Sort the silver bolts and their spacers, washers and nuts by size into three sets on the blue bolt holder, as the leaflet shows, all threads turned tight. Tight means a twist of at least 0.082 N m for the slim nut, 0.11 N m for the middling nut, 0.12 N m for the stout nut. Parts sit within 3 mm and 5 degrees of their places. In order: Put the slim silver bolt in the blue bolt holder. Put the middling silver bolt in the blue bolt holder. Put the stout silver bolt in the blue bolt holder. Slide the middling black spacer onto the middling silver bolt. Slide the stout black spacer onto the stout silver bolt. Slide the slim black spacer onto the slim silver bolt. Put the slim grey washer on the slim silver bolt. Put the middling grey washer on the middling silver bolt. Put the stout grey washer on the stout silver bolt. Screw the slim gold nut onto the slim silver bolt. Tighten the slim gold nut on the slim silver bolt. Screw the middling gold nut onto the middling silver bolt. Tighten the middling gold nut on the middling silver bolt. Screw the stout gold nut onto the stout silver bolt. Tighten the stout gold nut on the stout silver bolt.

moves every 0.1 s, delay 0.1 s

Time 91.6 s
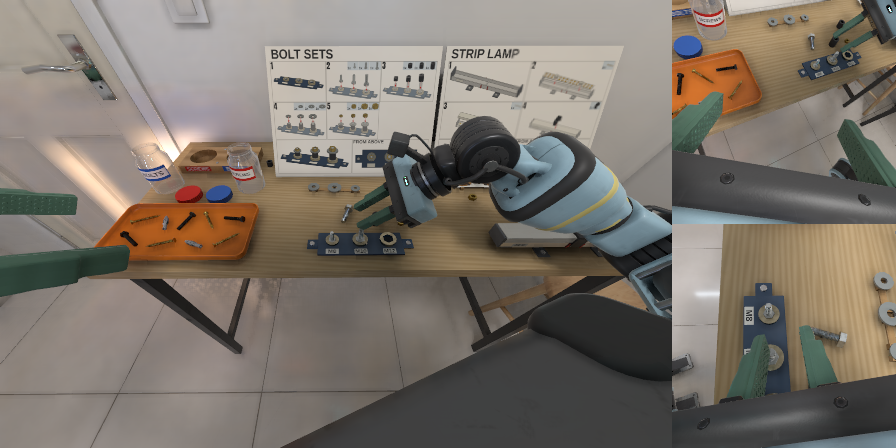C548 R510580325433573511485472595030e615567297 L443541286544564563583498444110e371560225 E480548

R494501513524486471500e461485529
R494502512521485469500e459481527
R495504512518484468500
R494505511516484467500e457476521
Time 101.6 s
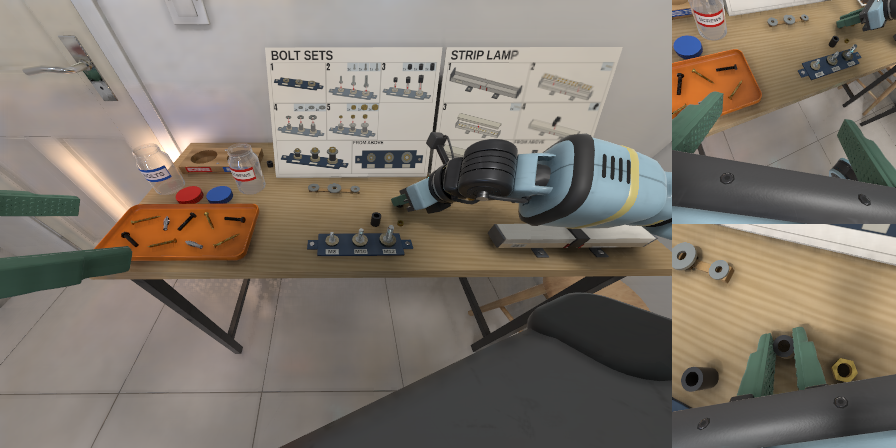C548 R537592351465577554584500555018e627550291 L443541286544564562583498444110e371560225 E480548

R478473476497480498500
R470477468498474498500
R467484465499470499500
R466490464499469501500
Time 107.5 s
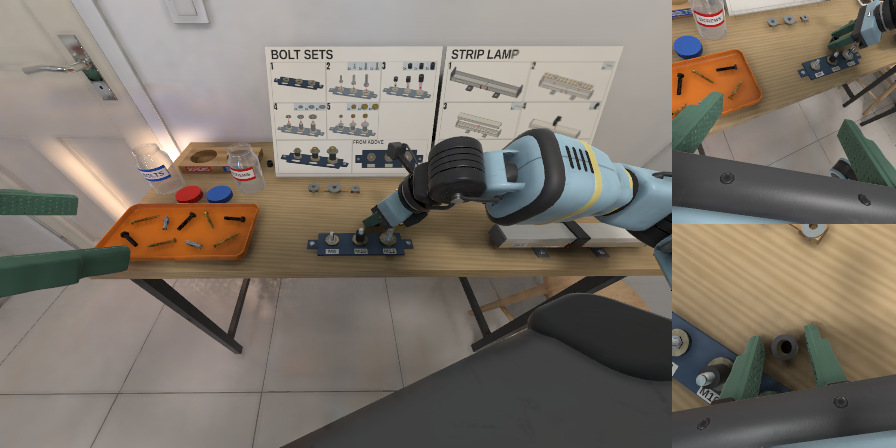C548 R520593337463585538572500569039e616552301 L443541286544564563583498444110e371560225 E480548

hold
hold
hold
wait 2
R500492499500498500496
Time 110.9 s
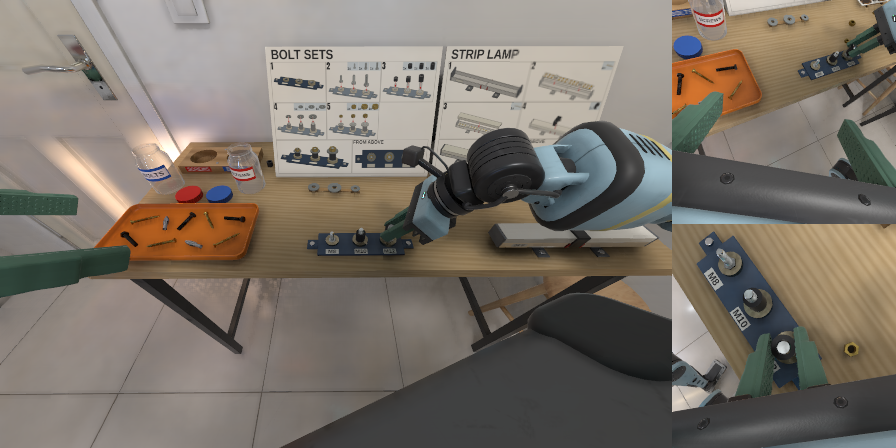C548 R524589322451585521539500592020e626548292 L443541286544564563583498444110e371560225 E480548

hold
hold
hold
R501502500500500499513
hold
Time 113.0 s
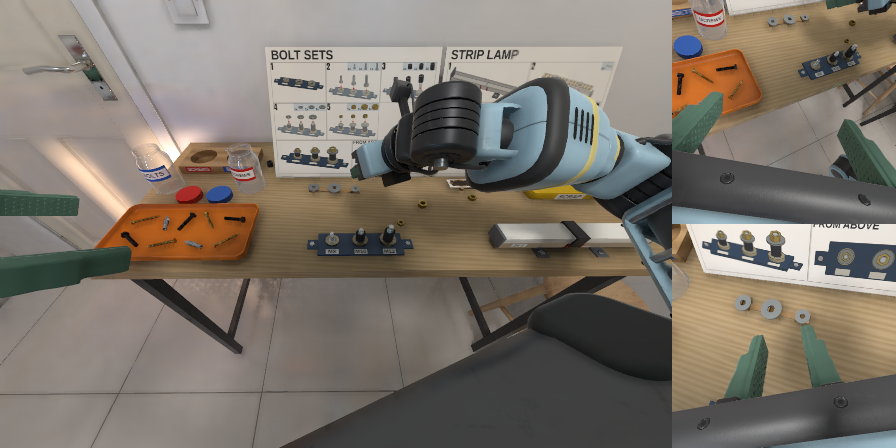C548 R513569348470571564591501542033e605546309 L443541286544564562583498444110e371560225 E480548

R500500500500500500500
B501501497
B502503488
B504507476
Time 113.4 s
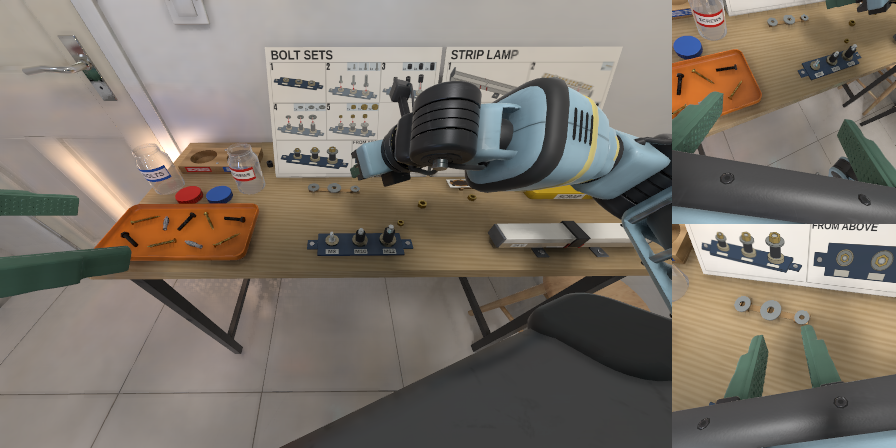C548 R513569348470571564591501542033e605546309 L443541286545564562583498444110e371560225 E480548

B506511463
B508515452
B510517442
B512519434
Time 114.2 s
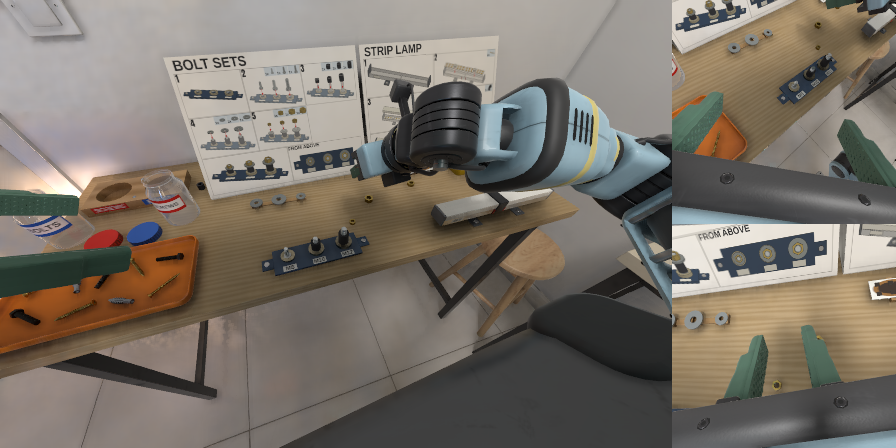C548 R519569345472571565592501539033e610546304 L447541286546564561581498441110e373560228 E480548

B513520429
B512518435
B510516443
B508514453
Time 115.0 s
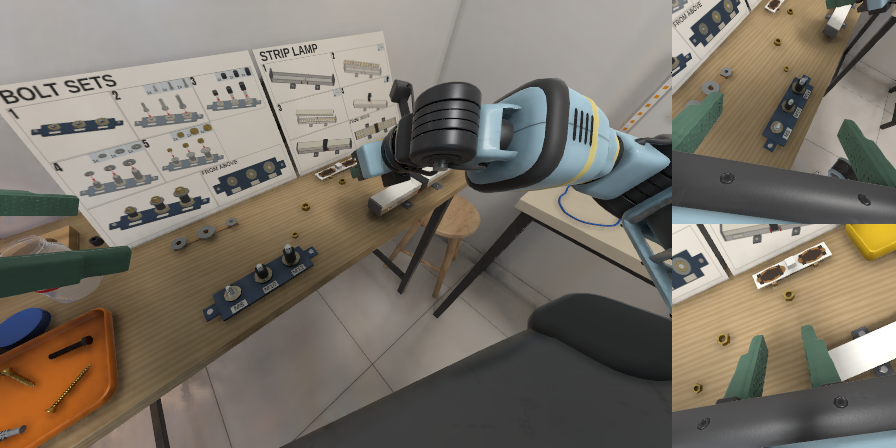C548 R515568347471571564591501541033e607545307 L444540286545564562582498443110e372559226 E480548

hold
hold
hold
L489496510500500500460
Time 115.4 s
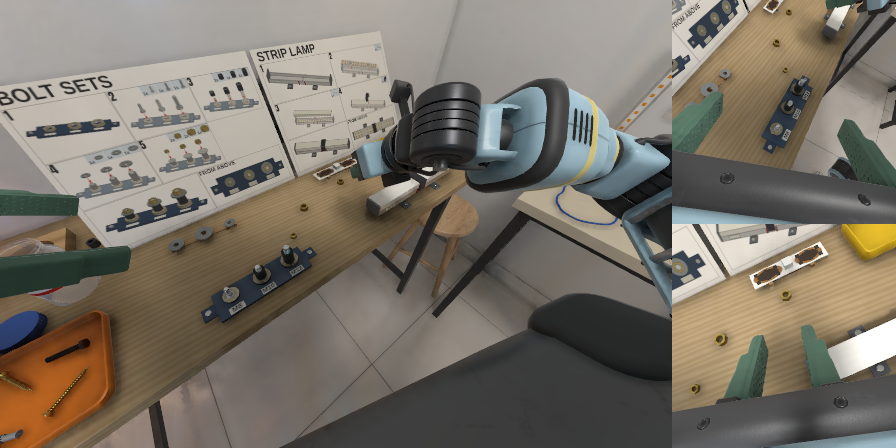C548 R514568347470571564591501542033e606545308 L444540285544564562583498444110e371559225 E480548

L477493521500501500460
L467494530499502501460
L462497536499503502460
L460501537499505503460
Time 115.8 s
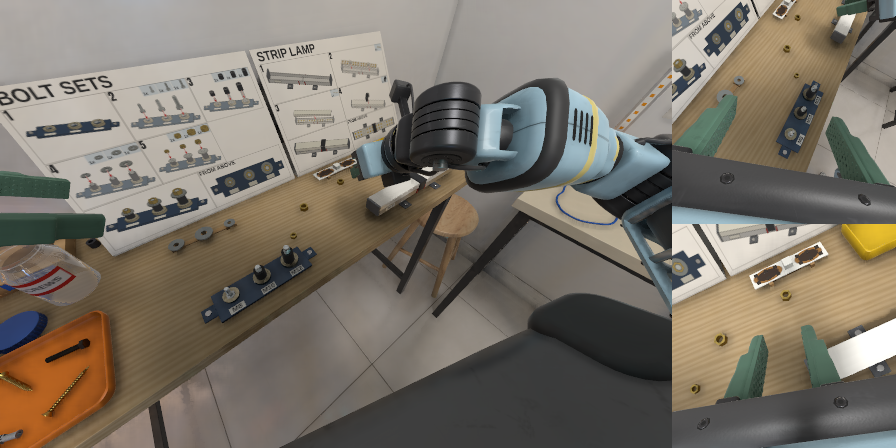C548 R514568347470571564591501542033e606545308 L435538293545565561582498442079e371559225 E480548

L459504536499507503471
L457507534498510505500
L456510531497514507500
L454514521496516507500
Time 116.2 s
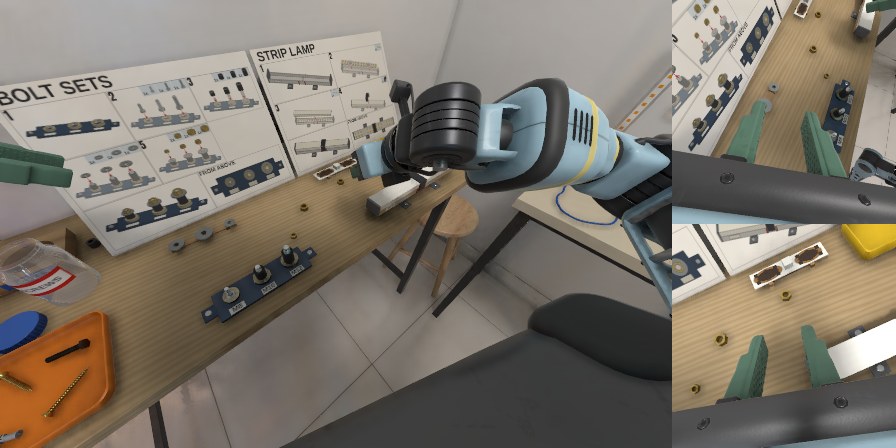C548 R514568347470571564591501542033e606545308 L417540309548569554575500433035e373558229 E480548

L452518511496515506500
L450520503497511505500
L448521500499507503500e494489492
L448524499499505502500e495491492
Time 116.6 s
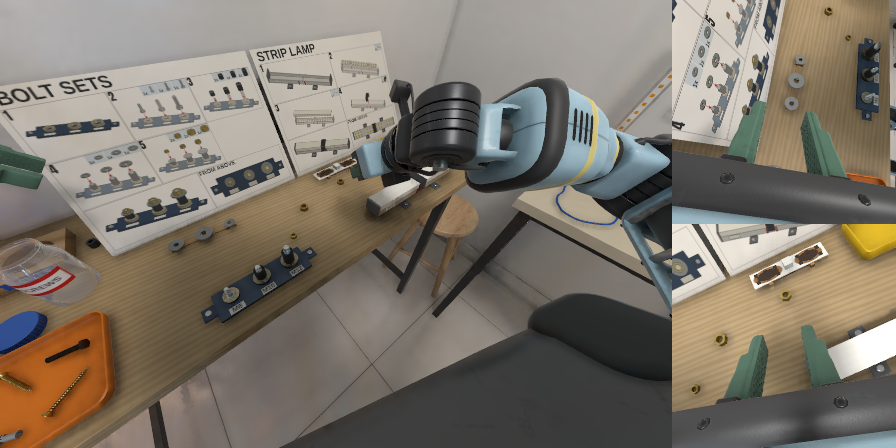C548 R514568347470571564591501542033e606545308 L397548315552576538558500419035e375553234 E480548

L450526500500504502500e498493498
L458533504500504502500
L467540507499504502500
L484548511498504502500
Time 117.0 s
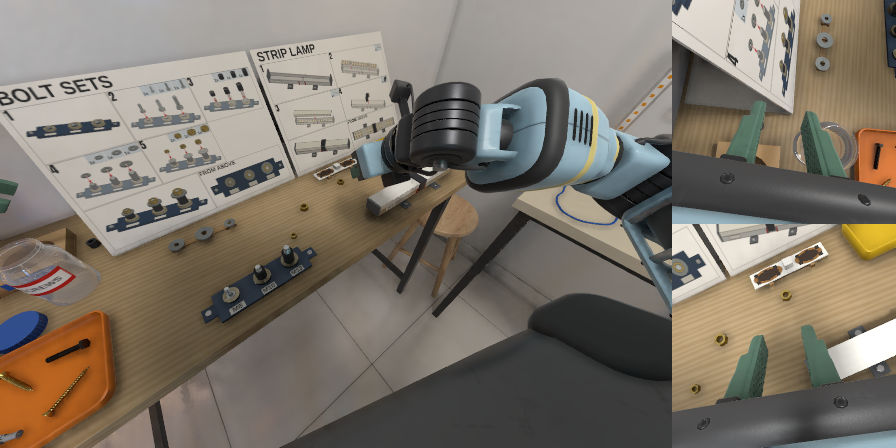C548 R514568347470571564591501542033e606545308 L376559315553578533552501415035e374550233 E480548

L499550514498505503500
L508545514499504502500
L510535510500502501500
L507520505
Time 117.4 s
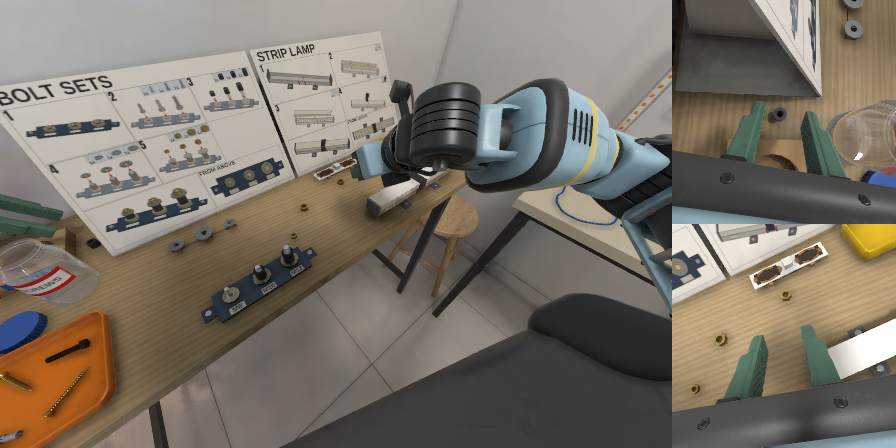C548 R514569347470571564591501542033e606545308 L373580320554580527546500411035e378554238 E480548

hold
hold
hold
L501506499
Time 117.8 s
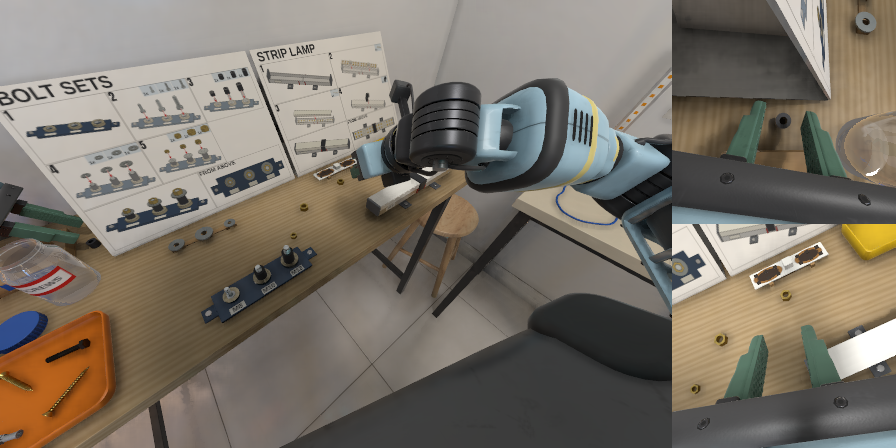C548 R514568347470571564591501542033e606545308 L375585321554580527545500411035e378557238 E480548

L503513499
L503516499499500500500
L503514500
L503511501
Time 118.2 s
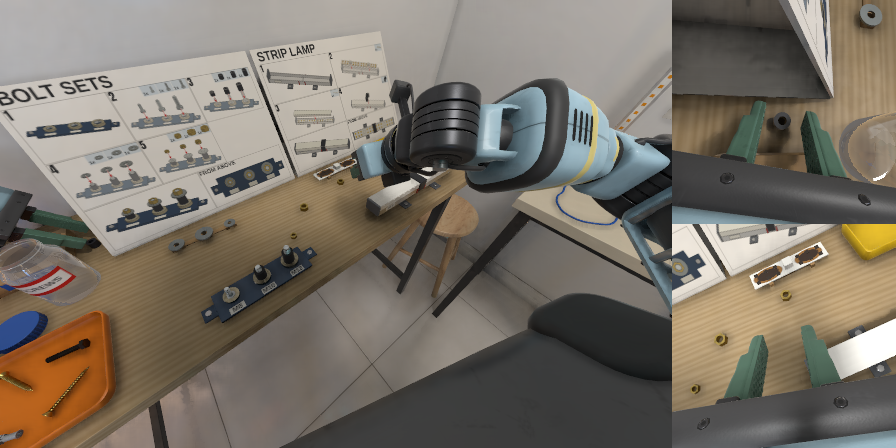C548 R514568347470571564591501542033e606545308 L376589321554580527545500411035e378560237 E480548

L502509501
hold
hold
hold
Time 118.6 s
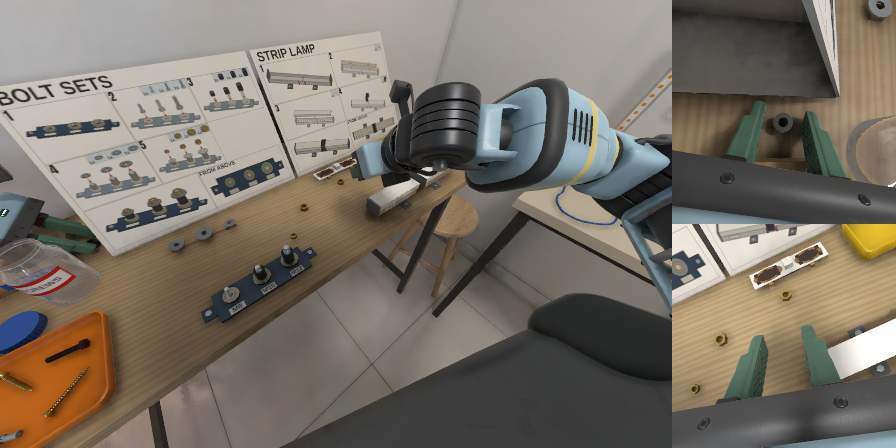C548 R514568347470571564591501542033e606545308 L377593321554580527545499411035e379561237 E480548

L500500500500500500478
hold
hold
hold
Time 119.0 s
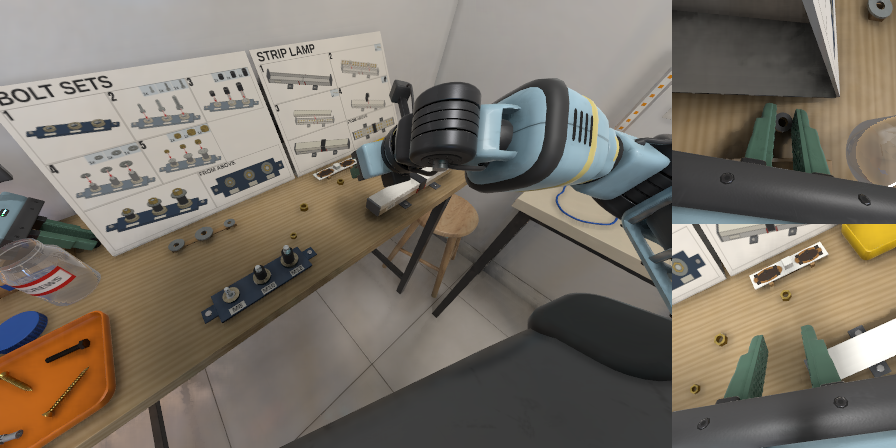C548 R514568347470571564591501542033e606545308 L377593321554580527545499411016e379561237 E480548

L499492499
L496479498500498501497
L492467495498489502497
L488462491494477504497
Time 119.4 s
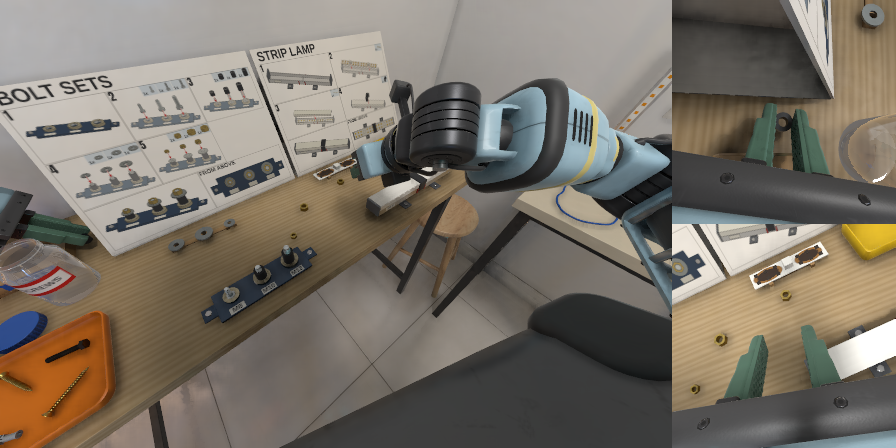C548 R514568347470571564591501542033e606545308 L376587321552581528548500412016e378560236 E480548

L491461489493469505500
L500465489494464505500
L514471490496465503500
L532477493498471502500e495502486
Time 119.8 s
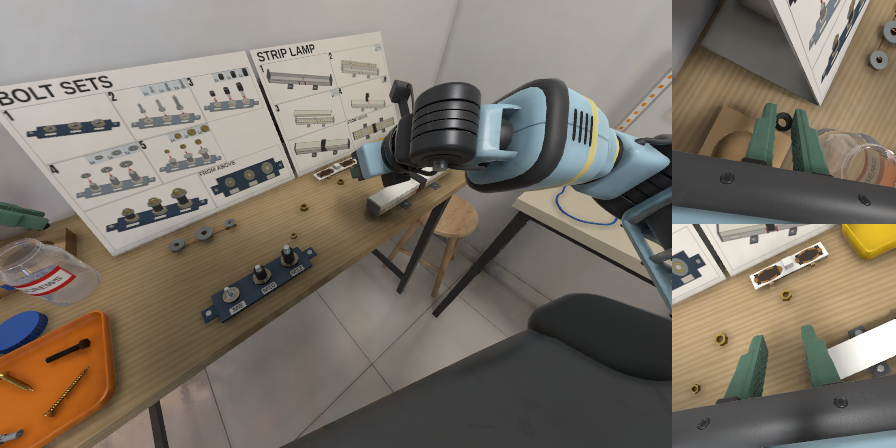C548 R514568347470571564591501542033e606545308 L374571316528587541583499445016e371556226 E480548

L546484496499478501500
L553493499500484500500
L553502502501485500500
L551511506501482500500
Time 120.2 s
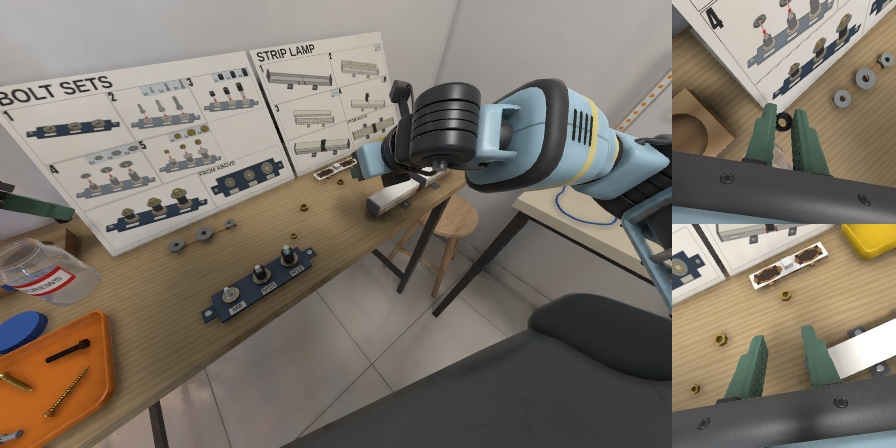C548 R514569347470571564591501542033e606545308 L393565315512587548596501474016e370557223 E480548

L548518506502478500500
L544523500504475500500
L544523491504476499500
L546516483504481499500
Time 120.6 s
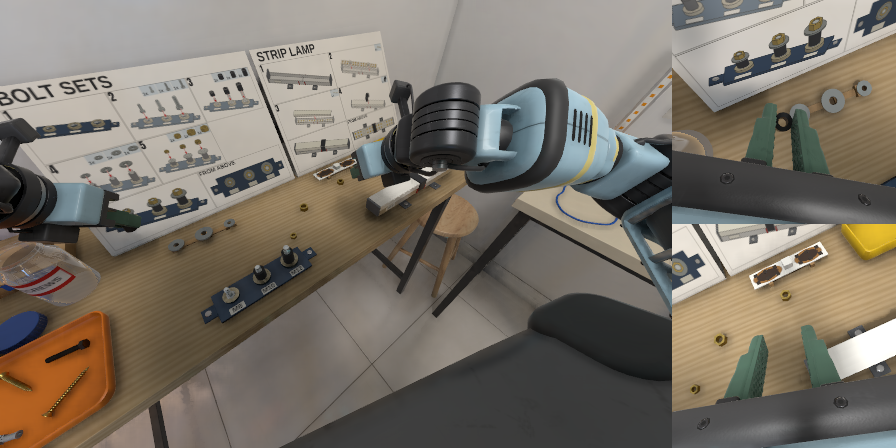C548 R514569347470571564591501542033e606545308 L414573315494584554600502507016e375562230 E480548

L548510477503486500500e512502519
L548507474502490500500e509488521
L547506474502492500500e510480524
L547507473501494499500e515476528
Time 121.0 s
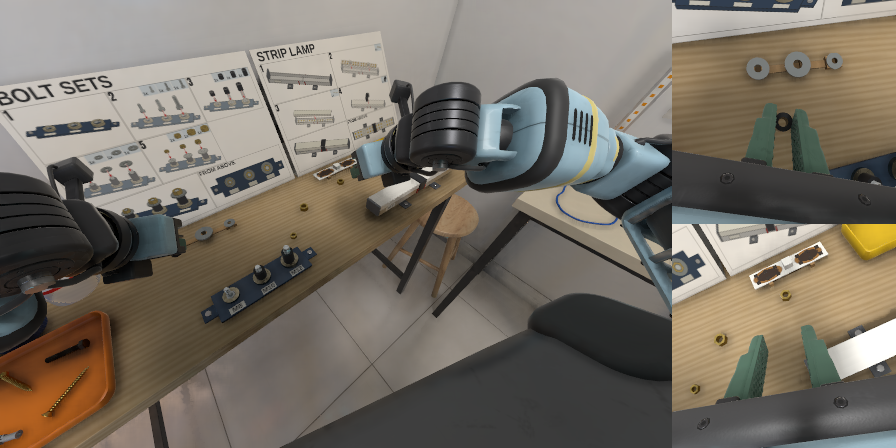C548 R514568347470571564591501542033e606545308 L435577305484581556596501527016e380563239 E480548

L544507474501495499500e518476529
L536508479e517479525
L525507486e515483518
L511504493499499500500e507491509
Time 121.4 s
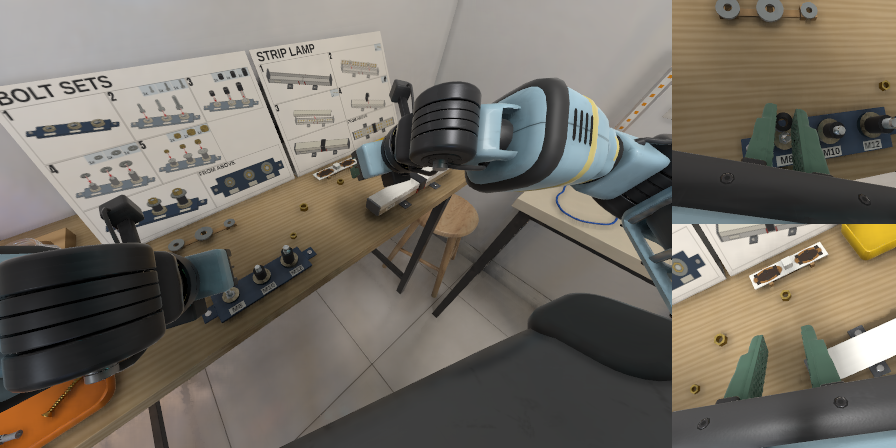C548 R514568347470571564591501542033e606545308 L452580295481580557595499532016e387554250 E480548

hold
hold
L502504500e501500501
L504508499500500499500e500498501
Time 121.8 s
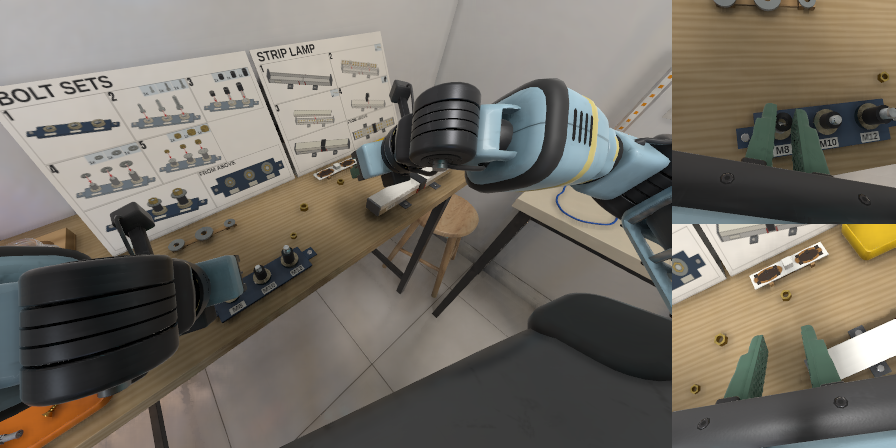C548 R514568347470571564591501542033e606545308 L454581294481580557594499533016e389551253 E480548

L503507500e499495500
L501505500e500494500
L500505500e498494499
L500505500e497494499
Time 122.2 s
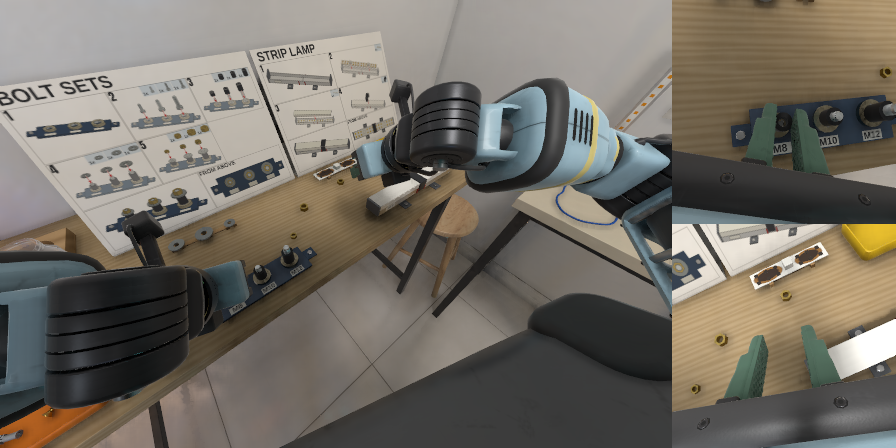C548 R514568347470571564591501542033e606545308 L455584294481580557594499533016e389550253 E480548

L500503500
hold
hold
L500504500e500498500
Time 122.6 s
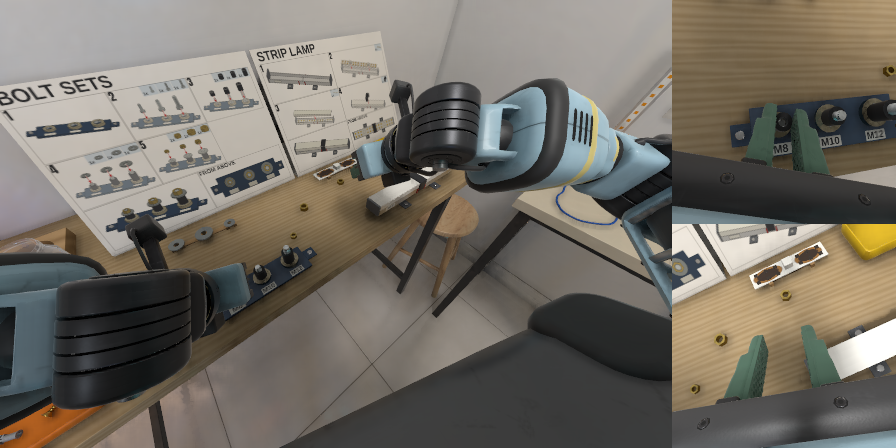C548 R514568347470571564591501542033e606545308 L455585294481580557594499533016e389548253 E480548

L500507500e500496500
L500509500e500496500
L500509500e498498499
L500508500e498499499
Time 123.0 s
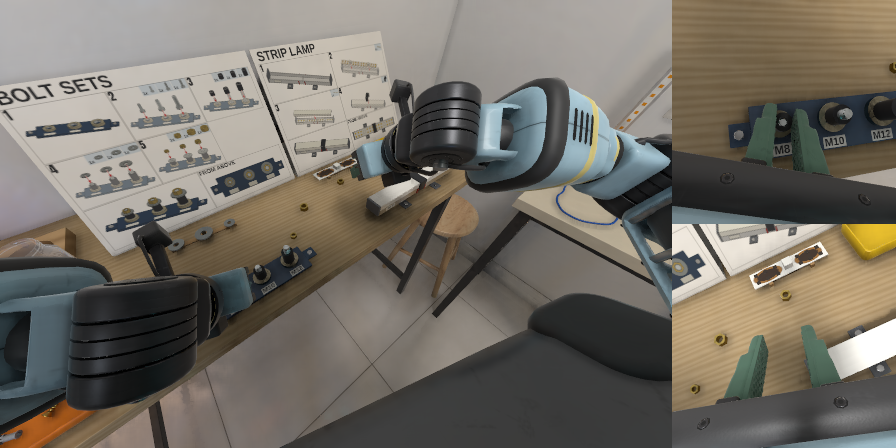C548 R514568347470571564591501542033e606545308 L455588294481580557594499533016e388547253 E480548

L500506500
hold
hold
hold
L500504500499500500522
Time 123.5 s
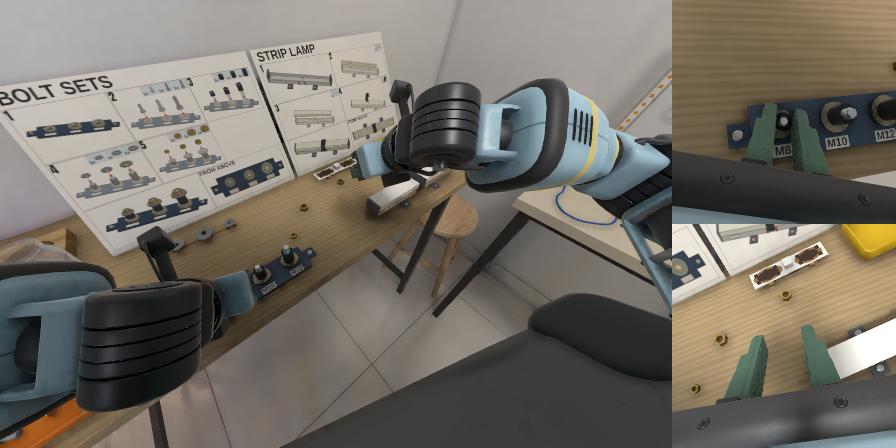C548 R514568347470571564591501542033e606545308 L455589294481580557594499533016e388547253 E480548

hold
hold
hold
L500497500
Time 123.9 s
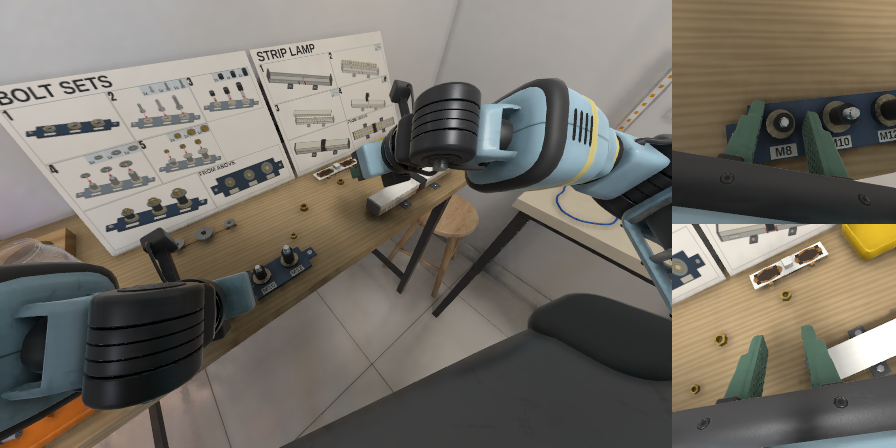C548 R514568347470571564591501542033e606545308 L455590294481580557594499533038e388547253 E480548

L500488500
L499479502500502500500
L494476516499511499500
L489479532499520498500
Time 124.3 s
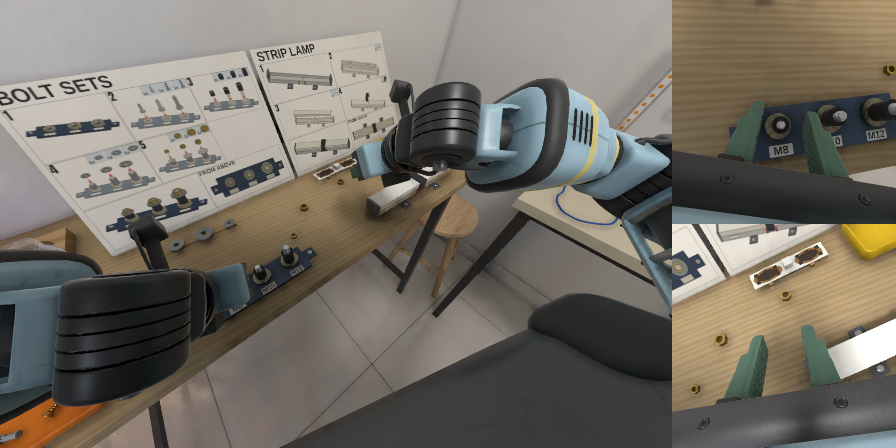C548 R514568347470571564591501542033e606545308 L455584295483580557596499530038e388544252 E480548

L486486541500527498500e475493471
L486493543501532498500e478498472
L486497543503533498500e484504477
L485500542506533498500e488504482
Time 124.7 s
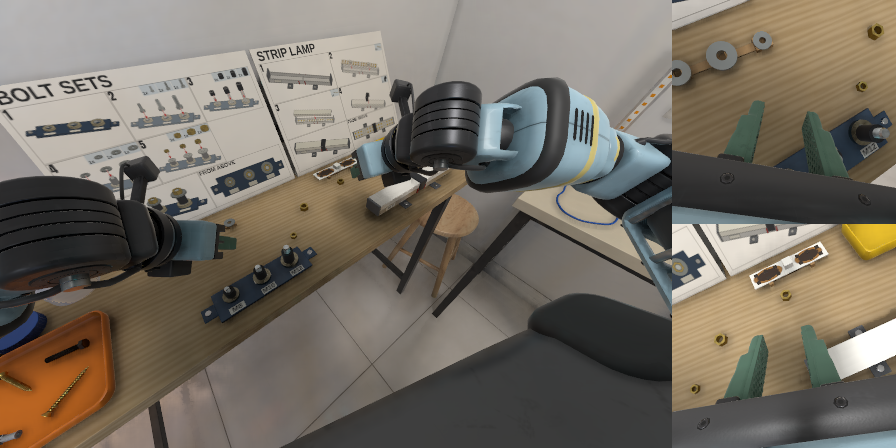C548 R514568347470571564591501542033e606545308 L449579313509581558599497488038e379541242 E480548

L485503540508530498500e493504489
L486506538508526498500e499508498
L488509533507521498500
L491513526506516498500
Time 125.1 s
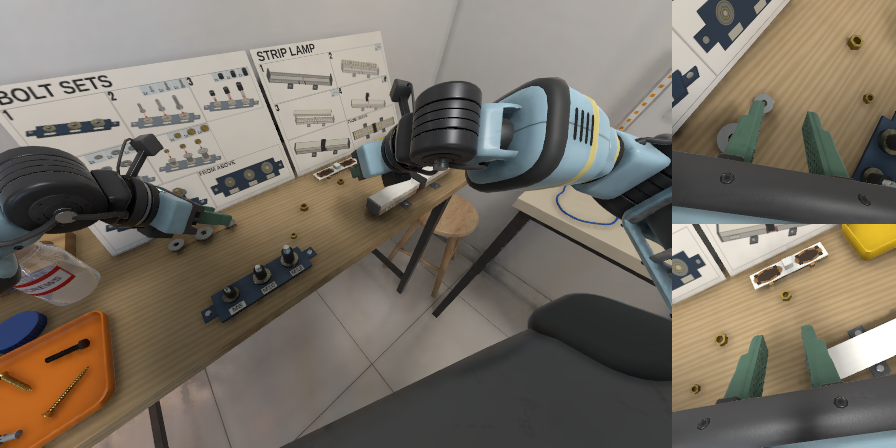C548 R514568347470571564591501542033e606545308 L443581329535576555586499448038e376543237 E480548

L495511515505509499500
L498505506
L500500501501501500500
L500500500
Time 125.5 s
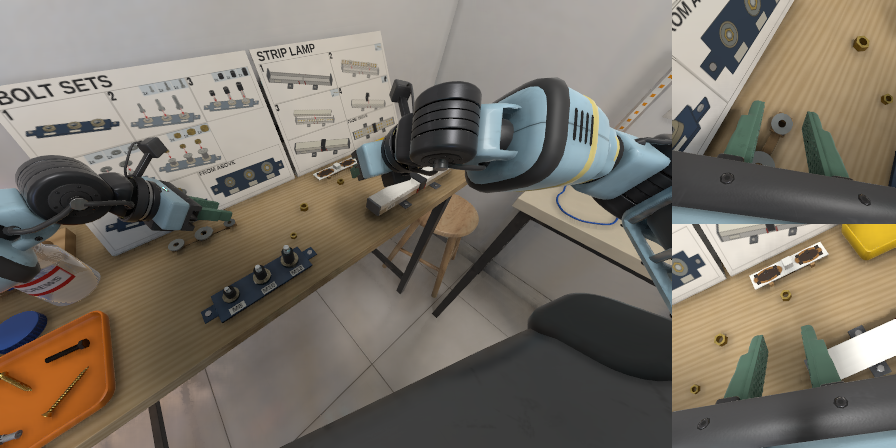C548 R514568347470571564591501542033e606545308 L441584335542572555579500438038e377548239 E480548

hold
hold
L501504500499500500500
L503510500
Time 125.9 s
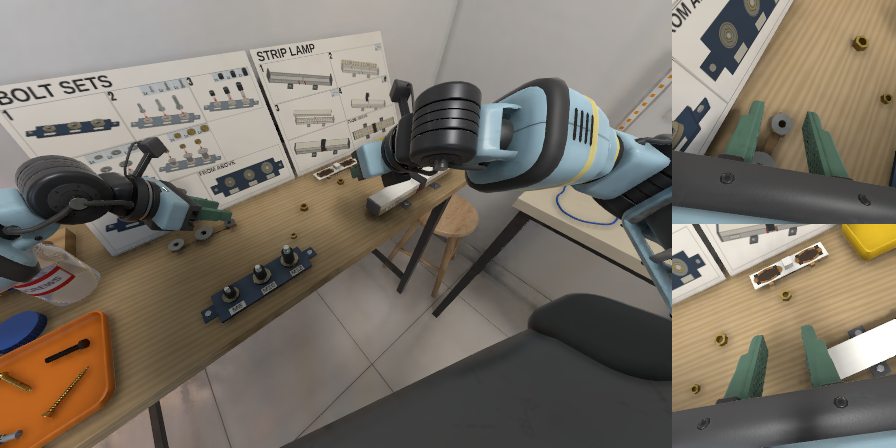C548 R514568347470571564591501542033e606545308 L441585335543572554579500438038e377548239 E480548

L503515501
L503516502
L502512502
L502509501
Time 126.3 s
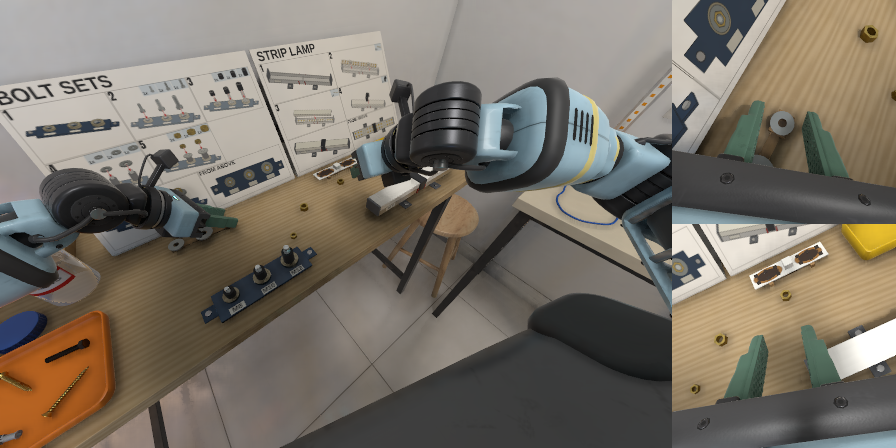C548 R514568347470571564591501542033e606545308 L442591335543573554578500438038e378550240 E480548

L501506501
hold
hold
L500500500500499500483
